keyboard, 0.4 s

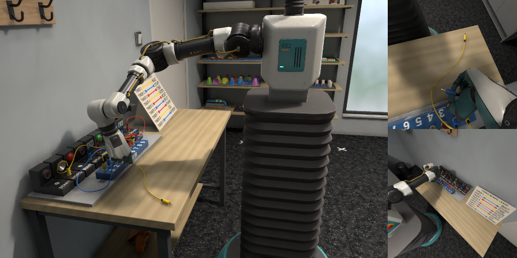R -269 496 1073, -3 78 63, 48 56 -68, 1, tips 17 34 106, 19 56 108, 7 45 63, -10 44 55, -22 42 51. Base. Camera 1307, -1 34 94, 100 3 0

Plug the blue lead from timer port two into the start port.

> a23 r16 s20 i4 e5 j15 x1 thumb 0 2 -1 index 0 -1 -1
